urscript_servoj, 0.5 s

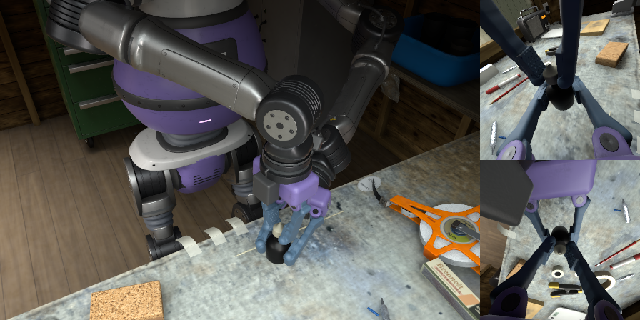R joints 99 8 -117 50 -66 77 115, 640 -119 136, 0 0 -100, 98 19 0, 18. L joints 71 9 -99 64 -38 0 -64, 642 -123 92, 50 -81 -31, -85 -53 0, 32. Torso joints 289. Camera 990 -374 618, -69 36 -63, 47 88 0
servoj([1.7288, 0.1458, -2.0400, 0.8655, -1.1523, 1.3458, 2.0138]) # right
rq_move(210) # right
servoj([1.2476, 0.1595, -1.7207, 1.1192, -0.6600, -0.0059, -1.1170]) # left
rq_move(172) # left
set_torso([0.289])

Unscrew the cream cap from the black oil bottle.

servoj([1.6951, 0.1588, -1.9510, 0.8624, -1.2388, 1.3873, 1.0036]) # right
rq_move(255) # right
servoj([1.2453, 0.1603, -1.7180, 1.1190, -0.6611, -0.0043, -1.1183]) # left
rq_move(254) # left
